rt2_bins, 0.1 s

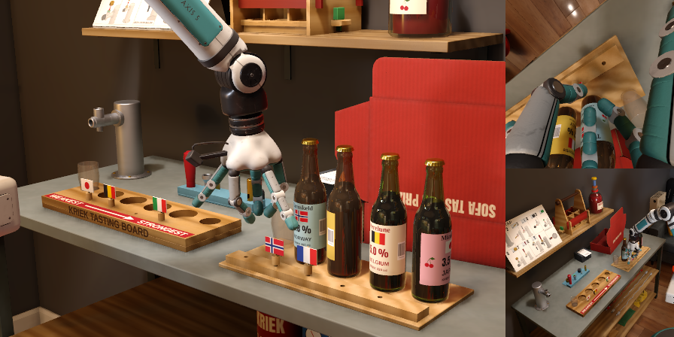R 552 -261 117, 11 -4 -99, 98 -15 12, 22, tips 0 -19 146, 112 -36 130, 11 15 147, -11 15 146, -107 -35 135. Camera -522 -933 510, 82 52 -24, 53 -85 -2

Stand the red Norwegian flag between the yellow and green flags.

0 129 122 123 130 129 126 220 128 128 128 128 128 128 128 128 128 128 128 128 128 128 128
